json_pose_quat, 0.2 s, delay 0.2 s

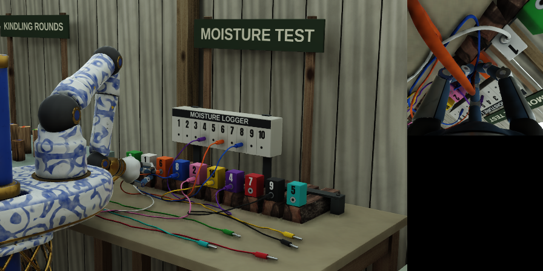R 526 128 851, 95 3 -32, 31 19 93, 4, tips 0 -10 146, 10 4 146, -9 5 146. Base. Camera -921 -1345 1364, 75 64 -18, 65 -76 1
{"arm": {"position": [0.526, 0.128, 0.851], "rotation": [0.444, 0.511, 0.631, 0.379], "gripper": 0.004, "thumb": [0.000, -0.010, 0.146], "index": [0.010, 0.004, 0.146], "middle": [-0.009, 0.005, 0.146]}, "base": [0.000, 0.000, 0.000]}

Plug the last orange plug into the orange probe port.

{"arm": {"position": [0.550, 0.129, 0.851], "gripper": 0.000, "thumb": [0.000, 0.002, 0.140], "index": [-0.005, -0.003, 0.137], "middle": [0.005, -0.002, 0.138]}}
